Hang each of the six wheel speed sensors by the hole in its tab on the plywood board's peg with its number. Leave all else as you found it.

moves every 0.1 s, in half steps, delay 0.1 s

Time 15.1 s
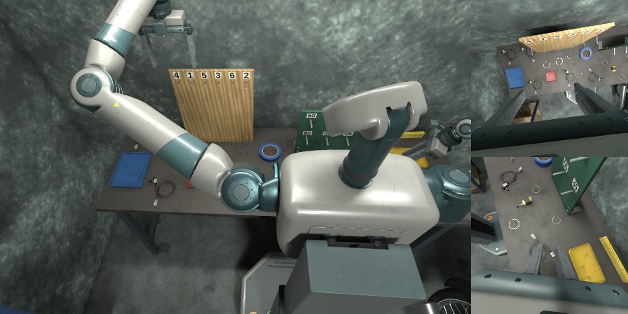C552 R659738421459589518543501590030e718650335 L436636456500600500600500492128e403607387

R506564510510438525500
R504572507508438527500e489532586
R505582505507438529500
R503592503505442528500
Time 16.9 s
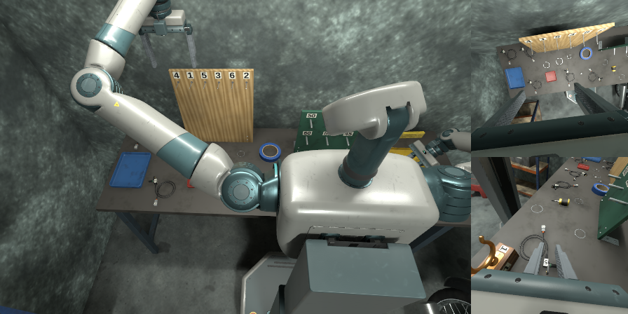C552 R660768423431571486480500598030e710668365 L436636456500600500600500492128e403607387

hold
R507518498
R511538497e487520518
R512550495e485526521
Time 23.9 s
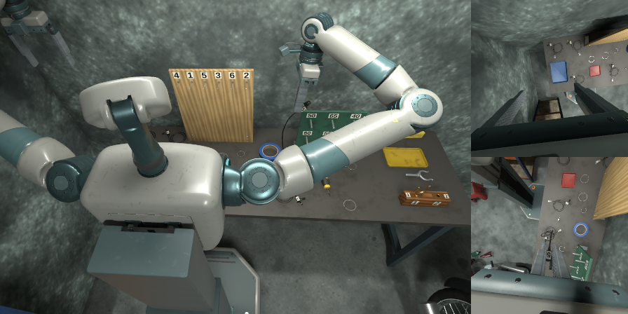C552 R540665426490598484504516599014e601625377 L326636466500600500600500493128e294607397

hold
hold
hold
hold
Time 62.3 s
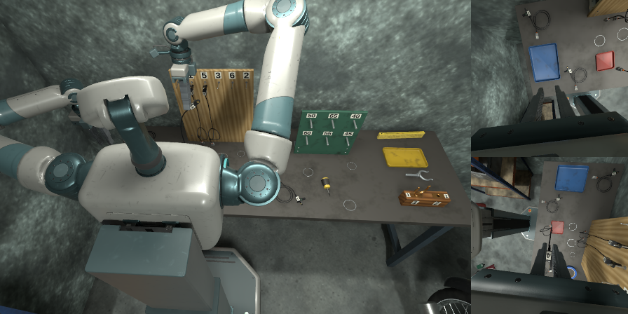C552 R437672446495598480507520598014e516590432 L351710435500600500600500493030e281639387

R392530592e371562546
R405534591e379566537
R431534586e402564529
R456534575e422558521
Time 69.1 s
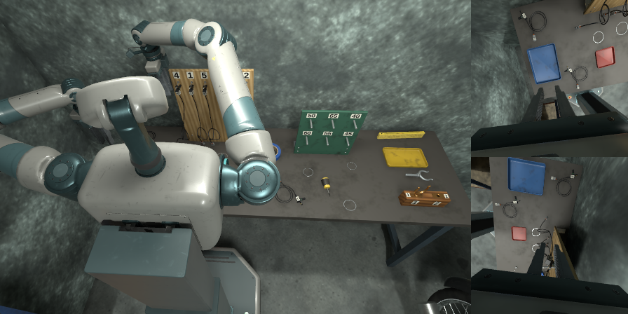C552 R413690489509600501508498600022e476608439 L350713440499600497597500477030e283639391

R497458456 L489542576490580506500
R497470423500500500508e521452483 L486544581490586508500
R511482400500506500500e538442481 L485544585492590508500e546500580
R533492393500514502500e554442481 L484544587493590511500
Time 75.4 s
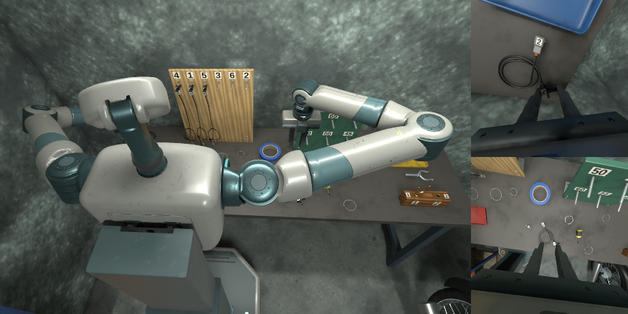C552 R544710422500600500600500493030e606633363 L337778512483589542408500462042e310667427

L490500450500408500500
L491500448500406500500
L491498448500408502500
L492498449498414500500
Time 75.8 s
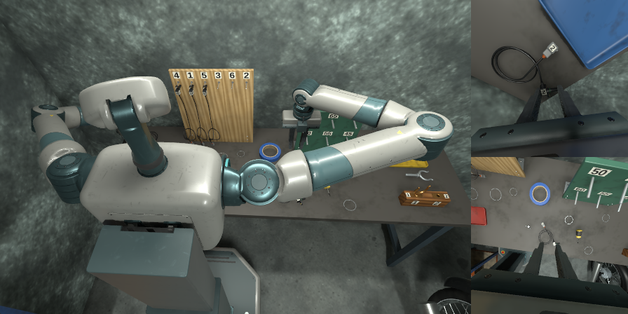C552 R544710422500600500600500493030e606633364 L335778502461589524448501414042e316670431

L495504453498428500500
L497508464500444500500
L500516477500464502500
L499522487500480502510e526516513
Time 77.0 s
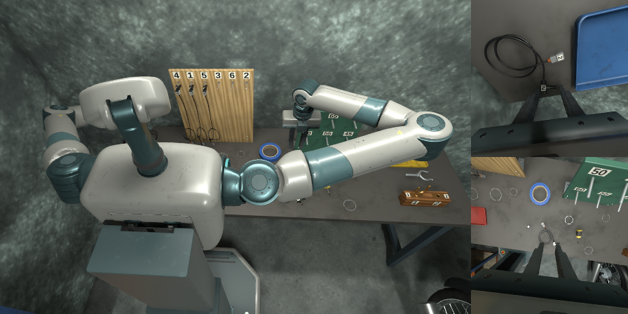C552 R544710422500600500600500493030e606633363 L335778495456590506487500401052e321674434

L510474502491500440500
L511480505490500425478
L510484509490500417500
L510484511490500417500
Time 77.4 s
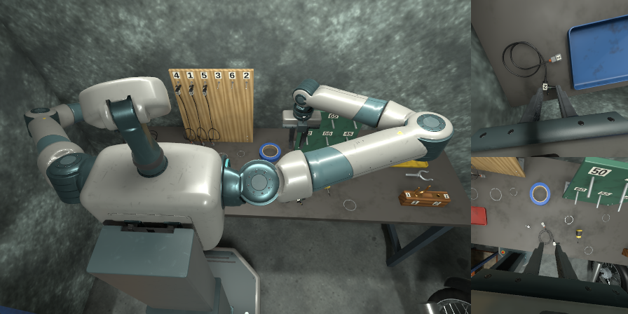C552 R544710422500600500600500493030e606633363 L337774496492600500487499401030e311670427

L510484511491500421500
L506484510493500430500
L505488505495500445500
L503490503497500462500
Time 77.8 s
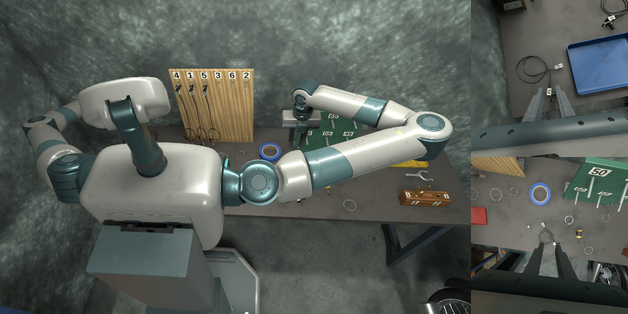C552 R544710422500600500600500493030e606633363 L338771498541591494487500401030e310678422

L504494499499500479500
hold
hold
hold
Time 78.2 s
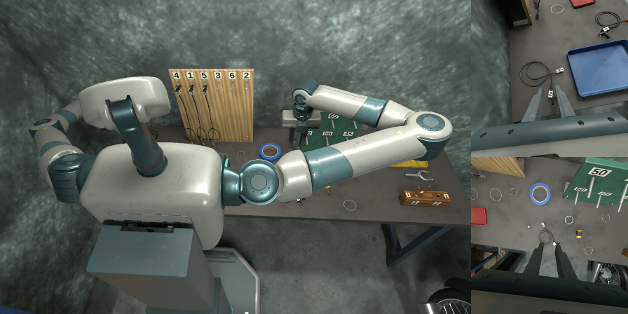C552 R544710422500600500600500493030e606633364 L339770498550587494487501401030e312680423

L503504497500506502500
L507514496500514500500
L512522493498522500500
L515528491500526500500
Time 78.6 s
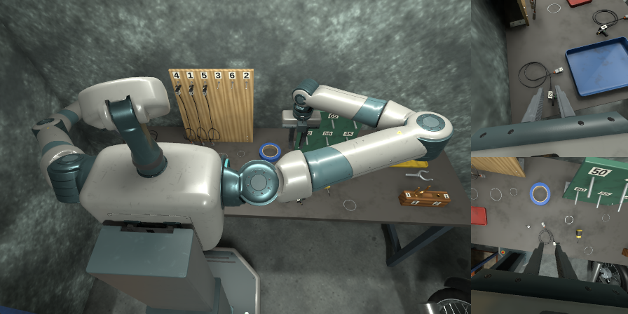C552 R544710422500600500600500493030e606633364 L340772498549587491482500402030e313681424

L515530491500524502500
L510532492500518502500
L506530493500510500500
L504528493500506500500
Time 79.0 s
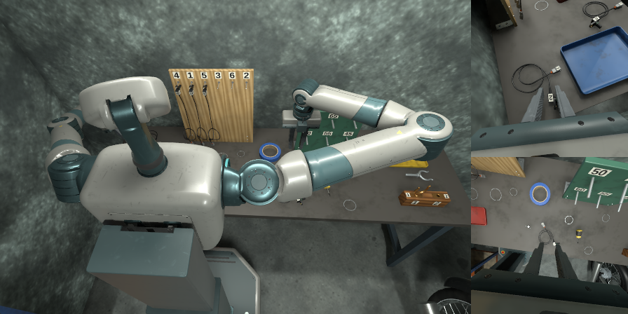C552 R544710422500600500600500493030e606633364 L342778497547587484469500405030e322685430

L503518495
hold
hold
L500496498500500500470
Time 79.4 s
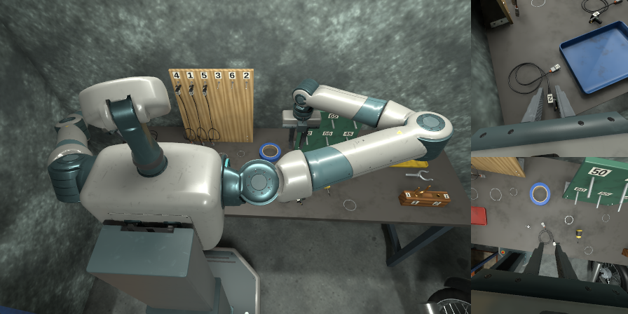C552 R544710422500600500600500493030e606633363 L342781497547586483467500406030e327688432

hold
hold
L501498496
hold
hold
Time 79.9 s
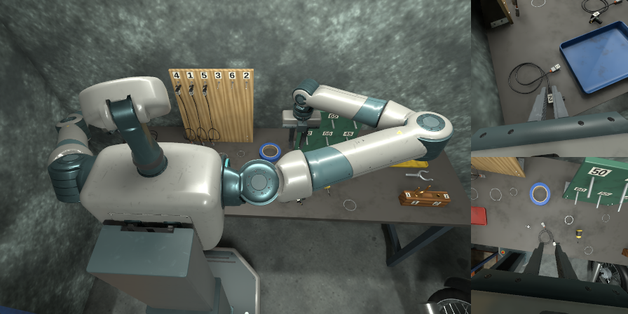C552 R544710422500600500600500493030e606633363 L342781497547586483467500406014e328688432

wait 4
L501474496e479478493
L501448496502498500500e451462483
L500424492503492503500
L503412486503484503500
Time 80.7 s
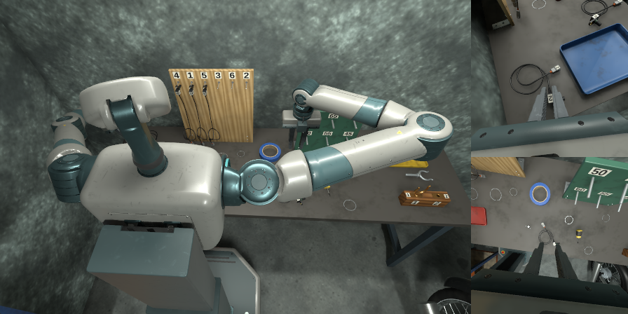C552 R544710422500600500600500493030e606633364 L342778497547587484467500406014e323684431

L506408483503476505500
L509404482504466507500
L512404478504460507500
L513396474506452510500e421430430
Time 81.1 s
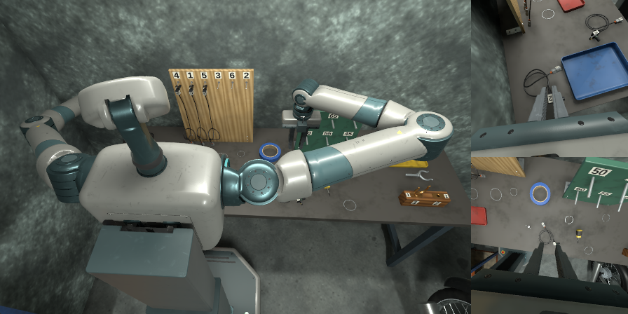C552 R544710422500600500600500493030e606633363 L343762495545589492480501402014e306674420

L516382469505444512500e428424428
L515368465504438516500e436420428
L516358461502434517500e451428440
L515356458499432518500e466434456
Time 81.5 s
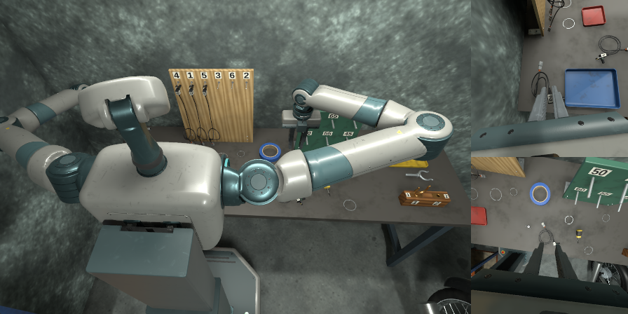C552 R544710422500600500600500493030e606633364 L346742490537593510514505401014e291660406

L515354458497430518500
L513354458495430519500
L513352456493430519500
L512352453491430518500
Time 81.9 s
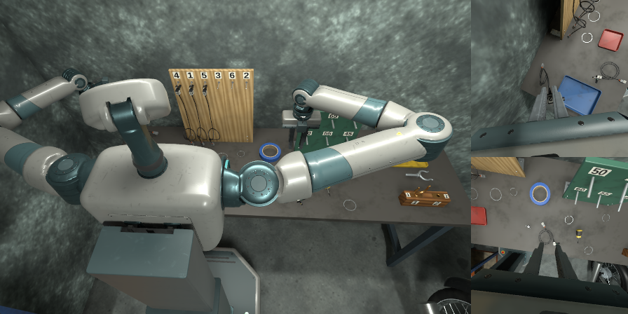C552 R544710422500600500600500493030e606634364 L349716483519596522554509416014e286649399

L512352453489430518500
L517354451487428517500e540430560
L525356449485426517500
L546364450483422516500e568410581
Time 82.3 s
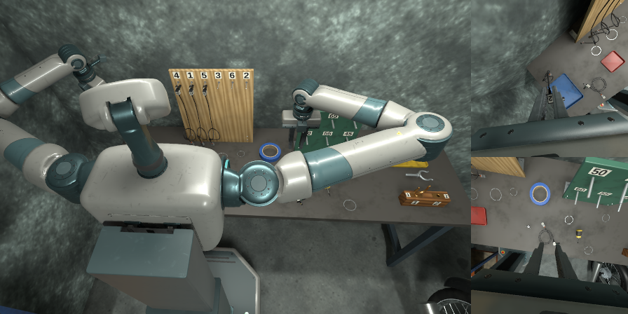C552 R544710422500600500600500493030e606633364 L352686473497598520586513451014e292635407

L576386451482420512500e588388584
L610414458483420510500e604362578
R500498498 L635452466486426507500e617360569
L647482475491432504500e623392568
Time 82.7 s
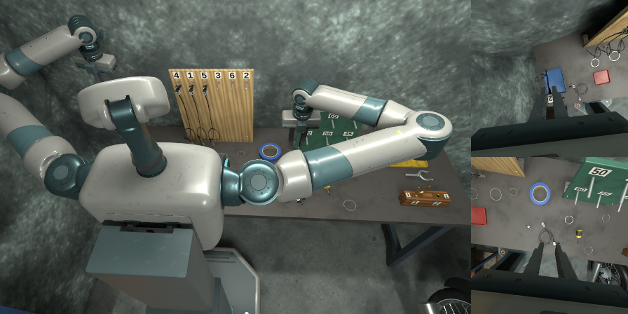C552 R544710422500600500600500493030e606633364 L363669466484599507598516491014e303620418

L651502481494438500500e622432570
L652512485494442499500
L652516487495444497500
L654518488497446497500
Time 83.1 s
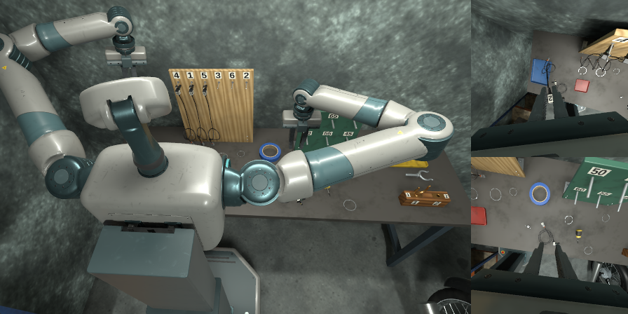C552 R544710422500600500600500493030e606633364 L391668463481598495594519529014e326604431

L654518486497446497500e627486553
L656516486497446495500
L658516487497446495500
L658516489497446495500
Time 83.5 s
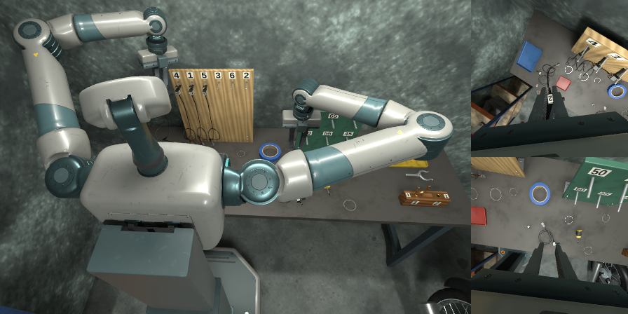C552 R544710422500600500600500493030e606633364 L418671461485598486578520559014e348600441

L658518489497444495500e625506528
L658518489498444493500e623506519
L658518489498444493500e623508513
L655518490498444493500e622514508
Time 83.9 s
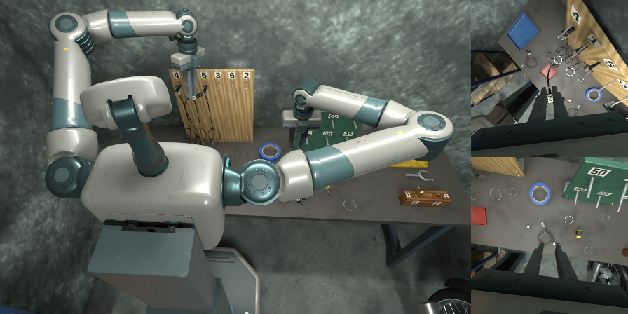C552 R544710422500600500600500493030e606633364 L447674460492598480554521582014e372600446

L652518495498444493500e619518503
L639522504500446494500
L612528522499456496500
L581532537501468496500
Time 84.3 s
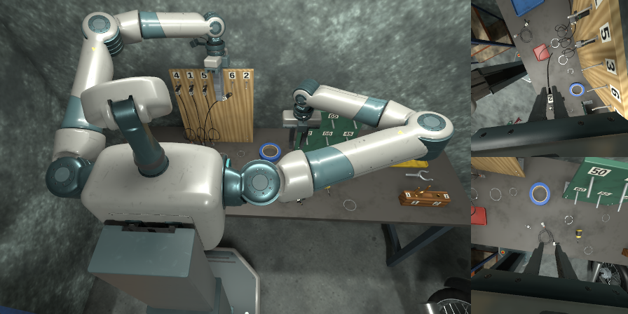C552 R544710422500600500600500493030e606633364 L478679460502598478520521596014e397604447

L553536553501480496500
L531536557501488496500
L515532553
L506524541
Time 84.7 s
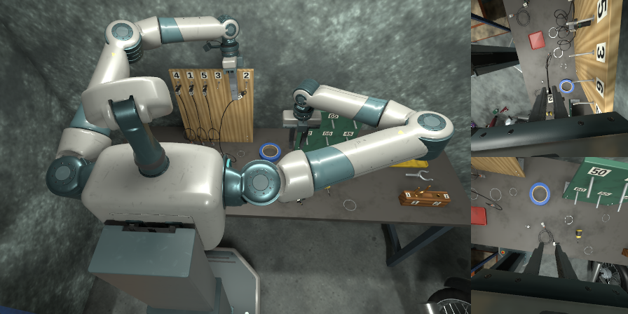C552 R544710422500600500600500493030e605633364 L487684468506597478508521597014e405610448

L500514523
L498504508
hold
hold
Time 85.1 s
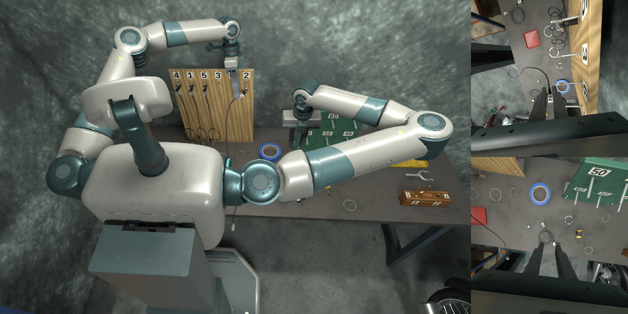C552 R544710422500600500600500493030e606633364 L488688474507597478507521597014e407614449

hold
hold
hold
L496498499
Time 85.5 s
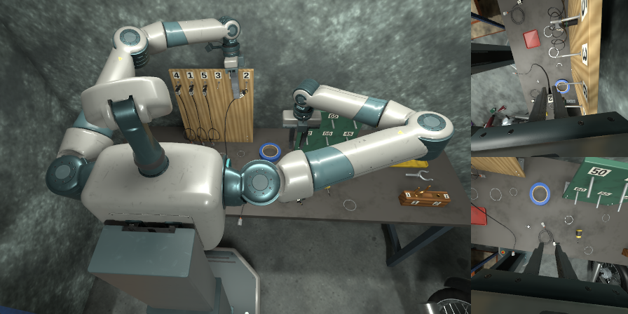C552 R544710422500600500600500493030e606633364 L488688474507597479507521597014e407614449

L494498499
hold
hold
hold
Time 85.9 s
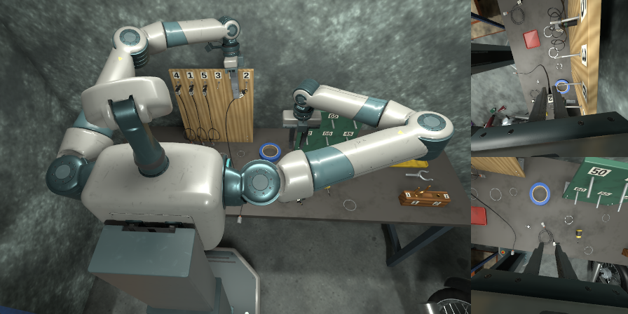C552 R544710422500600500600500493030e606633364 L487688474507597479507521597014e407614449

hold
hold
hold
hold
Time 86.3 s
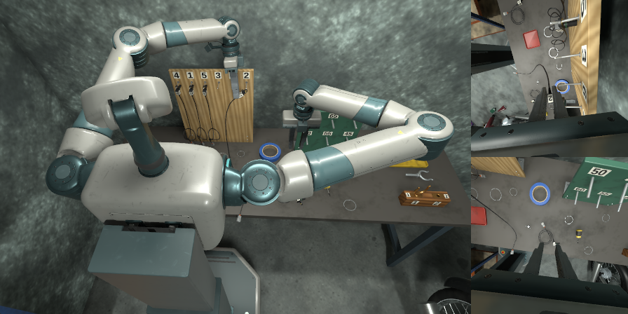C552 R544710422500600500600500493030e606633364 L487688474507597478507521597014e407614449

L498498501
L499496506
L499496510
L499498510
L498500510
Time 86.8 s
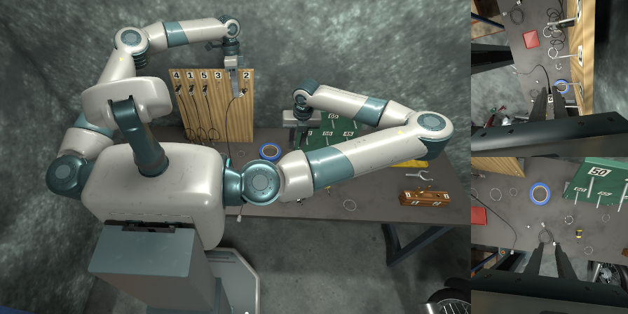C552 R544710422500600500600500493030e606633364 L488688476507597478508521597014e408615449

L498502510
L498502510
L498502510
L499502510505500497500e505498497
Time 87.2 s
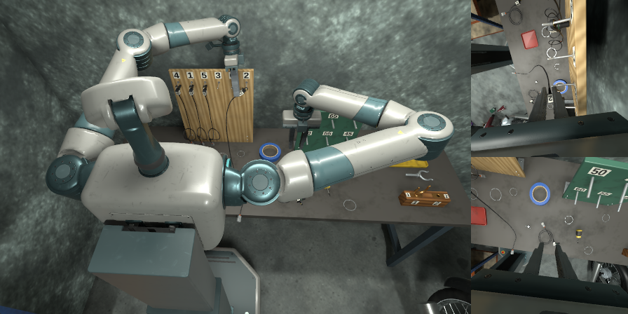C552 R544710422500600500600500493030e606633364 L488688478507597478507521597014e409616449

L500504508510498494500
L499504510513498491500
L499506510516498487500
L501506513519498484500
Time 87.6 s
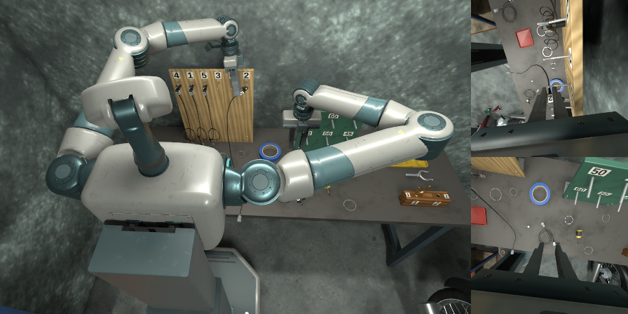C552 R544710422500600500600500493030e606633364 L488690480511598484507515599014e407614449

L501506513523498483500
L501504513520500485500
L500502508518500488500
L499500504510500492500
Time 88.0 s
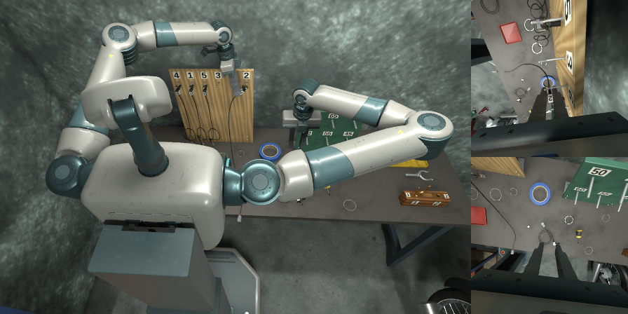C552 R544710422500600500600500493030e606633364 L489691483520598497507502600014e399611450

hold
hold
L499498498
hold
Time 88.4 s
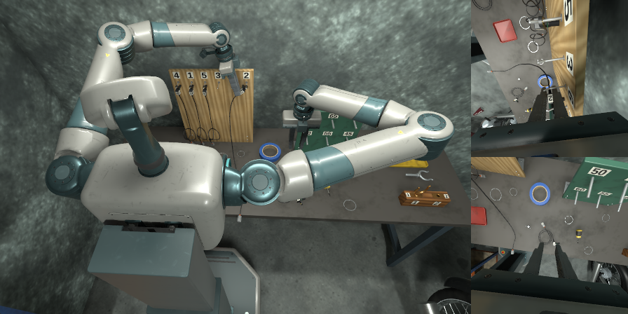C552 R544710422500600500600500493030e606633364 L489691484522598500507498600014e396610450

L497498495500500500510
L497498497500500500508
L497498497
hold
L497496497
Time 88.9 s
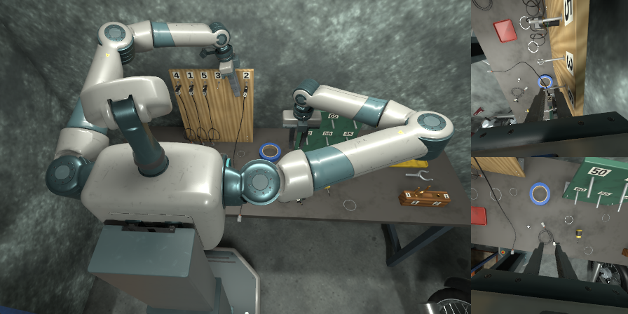C552 R544710422500600500600500493030e606633364 L489691484522598500507498600022e396611450

L493478494
L487460486
L485456455
L483468421500504500508e475456485
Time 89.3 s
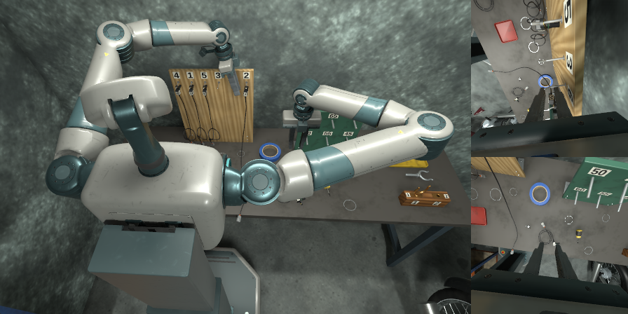C552 R544710422500600500600500493030e606633364 L488688483522598500507499600022e395609449

L469490401501518502500
L453508401502538507500
L435528424503562513500
L423542447504580516500
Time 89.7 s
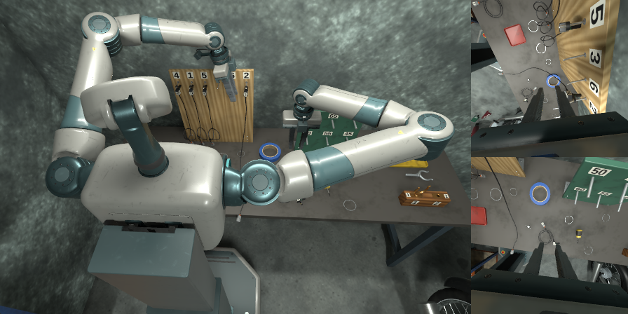C552 R544710422500600500600500493030e606633364 L484685468521598499517497598030e389601447

L415552468506588518500e469536517
L413552476508592517500e467532514
L413552478511592515500e466526510
L415550478513590514500
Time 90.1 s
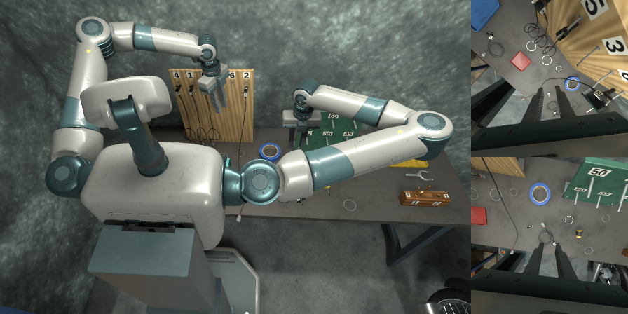C552 R544710422500600500600500493030e606633364 L470694460509599496564497576030e382606449

L417550479515590512500
L418550481516590508500
L420550482517590504500
L420550484518590503500e432522499
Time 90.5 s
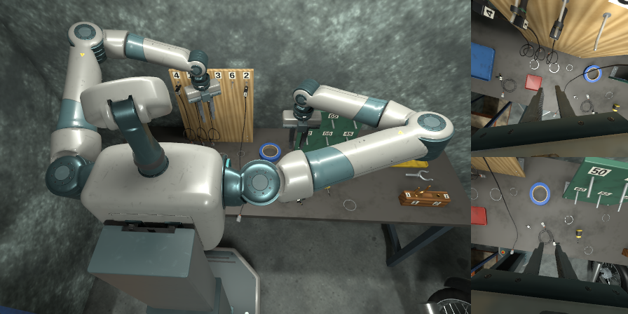C552 R544710422500600500600500493030e606633364 L455703457501600503596498529030e373610450

L422550482518590501500e422526497
L422550480519590499500e413528492
L425550479518590494500e400538487
L427550479517590492500e389542480
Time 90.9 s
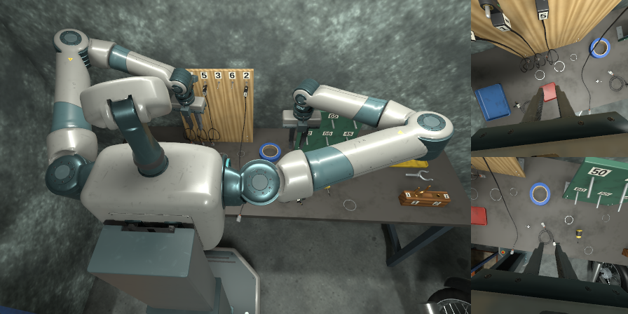C552 R544710422500600500600500493030e606633364 L441713454505599513596499472030e359615450

L427550477515590489500e379550471
L428550475513590489500e376548462
L430548474512590486500e374546451
L433546473508588484500e384538444
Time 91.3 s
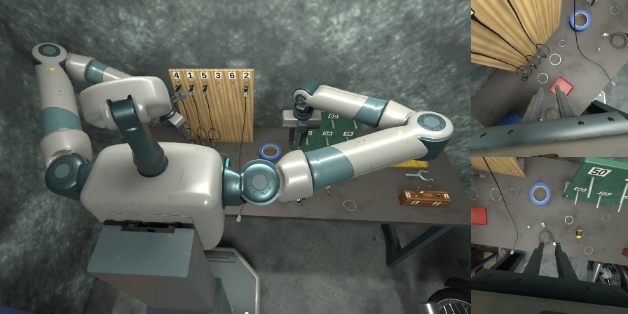C552 R544710422500600500600500493030e606633364 L428722450520597516565499424030e337623444

L437542474506582485500e405520445
L442538477504574484500e426510450
L446536478503566486500e441508458
L450532479502562486500e444522461
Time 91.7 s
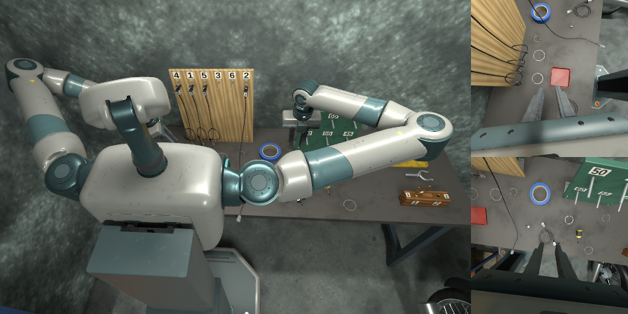C552 R544710422500600500600500493030e606633363 L416732445536593504513499401030e316628432

L450532477501560488500e445548463
L450532477499560487500e444574461
L446532476497564487500e443594457
L441536473495568486500e455604458
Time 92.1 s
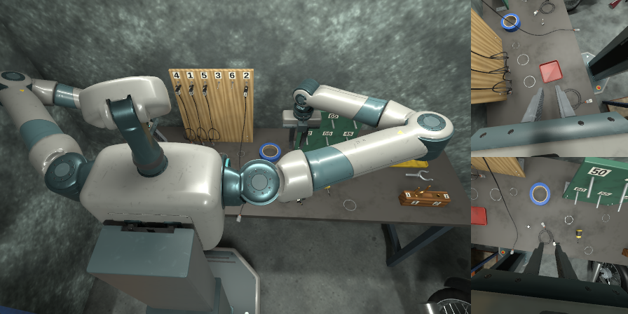C552 R544710422500600500600500493030e606633364 L408737442542590491480499402030e308635427

L437540472495572486500e470608465
L432548468491580485500e487596480
L428560467487586484500
L430572468483590485500
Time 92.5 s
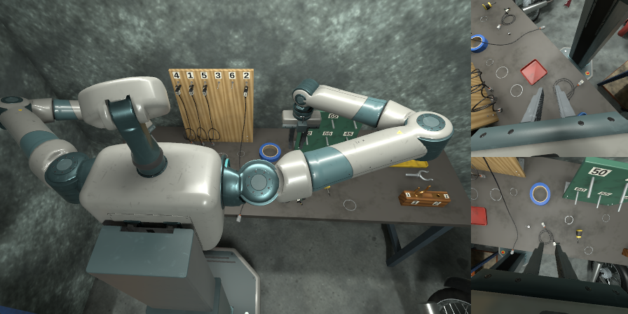C552 R544710422500600500600500493030e606633364 L395746436539585465434499425030e302657420

L439582470481588485500
L451592475478582488500e583566562
L461592482478570490500
L474578487483552496500
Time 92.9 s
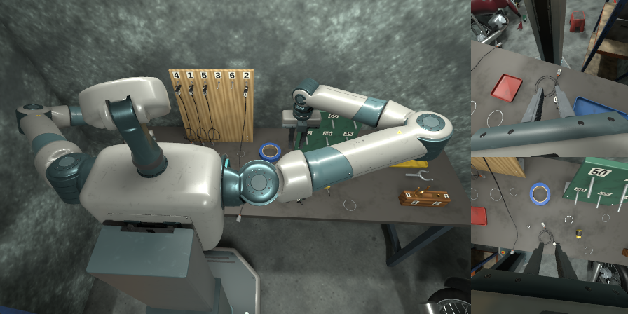C552 R544710422500600500600500493030e606633364 L385759432523577441407500463030e310666426

L486556490488534499500
L493530494496518501500
hold
hold
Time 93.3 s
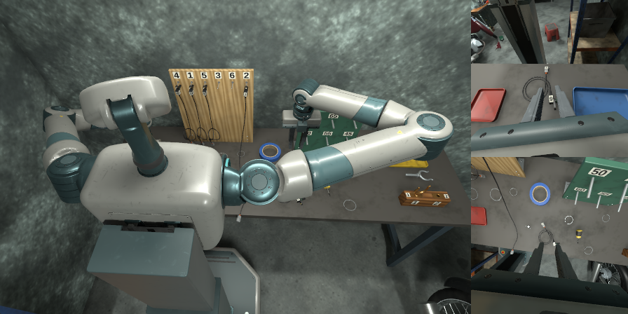C552 R544710422500600500600500493030e606633364 L382770430509570429401500488030e321675433

hold
L500498500
hold
hold
L500500500
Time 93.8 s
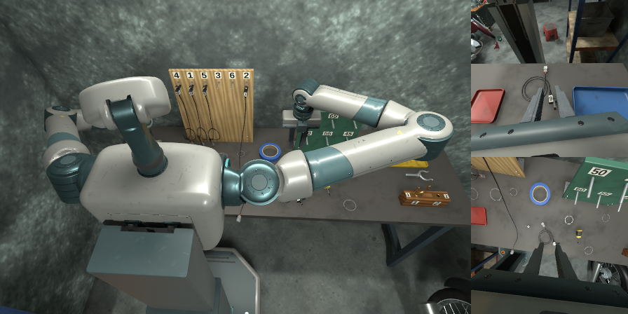C552 R544710422500600500600500493030e606633364 L382771430508571430401500489030e322675433

L500500500
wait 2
L501514490
L500530484
L499538479
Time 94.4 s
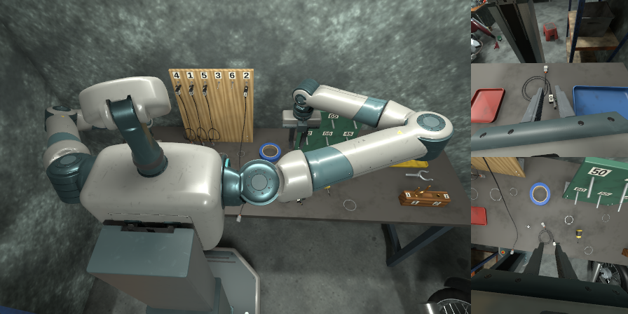C552 R544710422500600500600500493030e606633364 L382771430508571430401500488030e322675433

L500536484
L501532488e512516501
L500528492
L498518493
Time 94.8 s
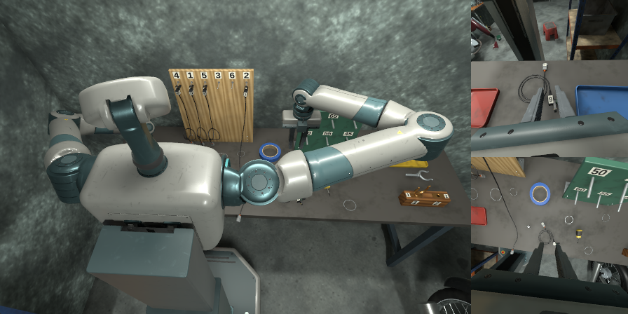C552 R544710422500600500600500493030e606633364 L383779427508571430401500489030e324680433

hold
hold
L498498500500500500470
hold
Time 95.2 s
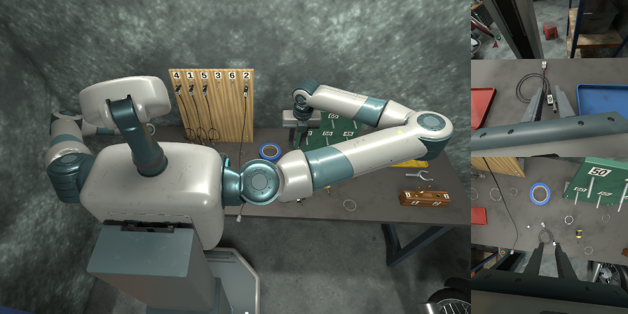C552 R544710422500600500600500493030e606633364 L382781426508571430401500489030e324680433

hold
hold
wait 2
L500474498
L500448498502498499500
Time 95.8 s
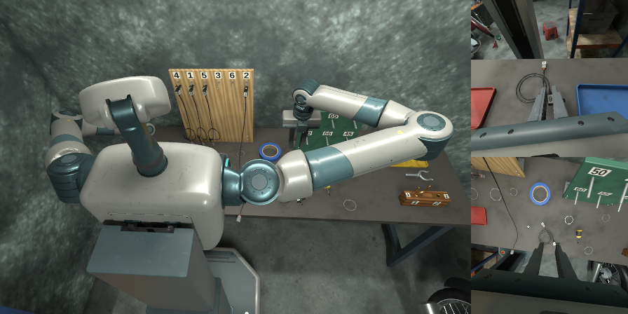C552 R544710422500600500600500493030e606633364 L382780427508570429401499489014e324680433

L504416501504490499500e461448492
L505396503509476498500e439432478
L514374510516456500500e414416455
L517360515522440502500e397408433
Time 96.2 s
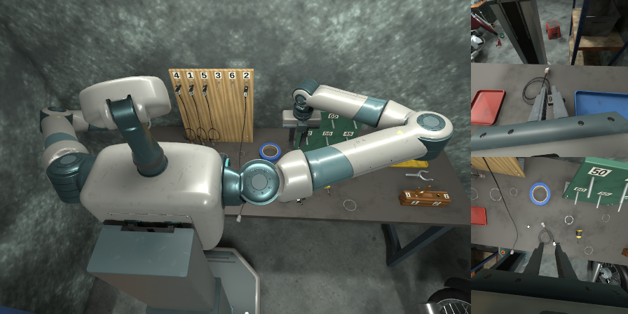C552 R544710422500600500600500493030e606633364 L384765428514574434402500479014e313668428

L520350518526430504500e397406418
L520348519526426504500e405412410
L519346521527424509500e421420412
L517346523524424512500e437424422
